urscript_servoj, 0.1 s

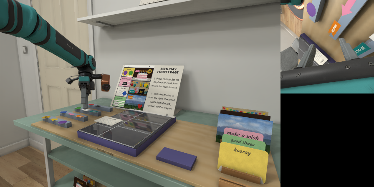R joints -3 14 96 -11 101 68, 669 -7 88, -50 -23 -84, 74 38 -55, 61. Camera -8 -464 288, 95 26 -19, 26 -97 0
servoj([-0.0603, 0.2439, 1.6802, -0.2001, 1.7607, 1.1836])
rq_move(113)

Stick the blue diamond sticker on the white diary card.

servoj([-0.0836, 0.2129, 1.6969, -0.1021, 1.6533, 1.3987])
